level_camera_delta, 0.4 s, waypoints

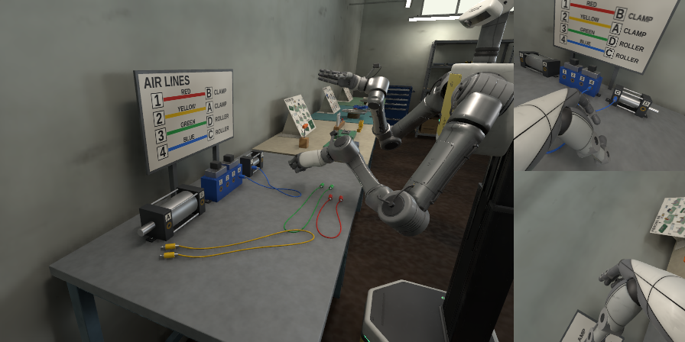R 325 34 1385, -94 -17 -29, -29 -3 96, 104, tips 9 -10 133, 25 112 135, 7 113 135, -11 113 131. L 184 403 1160, -18 66 73, 98 2 22, 12, tips 16 -30 122, 18 -71 124, 7 -47 80, -11 -43 71. Base. Camera 490, 0 35 94, 100 -1 0

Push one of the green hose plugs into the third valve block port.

R500500500500500500500i500500500r500500500 L571523463484551502501t500500500i500500500m500500500r500500500 B500500500
